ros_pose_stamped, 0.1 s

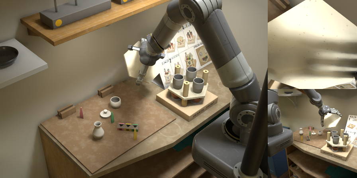R 670 -110 226, 59 -29 -76, 41 -70 59, 152, tips 0 -104 169, 30 99 173, 0 98 173, -30 97 174. Base. Camera -350 920 1163, 58 -55 -60, -69 -73 1
pose: {position: {x: 0.6696, y: -0.1099, z: 0.2263}, orientation: {x: 0.887, y: 0.300, z: 0.247, w: 0.248}}
gripper: {position: 0.1523}
thumb: {thumb_x: 0.0000, thumb_y: -0.1037, thumb_z: 0.1692}
index: {index_x: 0.0303, index_y: 0.0995, index_z: 0.1726}
middle: {middle_x: 0.0000, middle_y: 0.0983, middle_z: 0.1732}
ring: {ring_x: -0.0303, ring_y: 0.0971, ring_z: 0.1737}
base: {forward: 0.0000, left: 0.0000, turn_left: 0.000}

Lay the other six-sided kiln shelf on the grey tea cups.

pose: {position: {x: 0.6412, y: -0.1347, z: 0.2344}, orientation: {x: 0.897, y: 0.335, z: 0.182, w: 0.225}}
thumb: {thumb_x: 0.0000, thumb_y: -0.0719, thumb_z: 0.1817}
index: {index_x: 0.0303, index_y: 0.0858, index_z: 0.1787}
middle: {middle_x: 0.0000, middle_y: 0.0830, middle_z: 0.1799}
ring: {ring_x: -0.0303, ring_y: 0.0829, ring_z: 0.1793}
base: {forward: -0.0002, left: 0.0000, turn_left: 0.000}
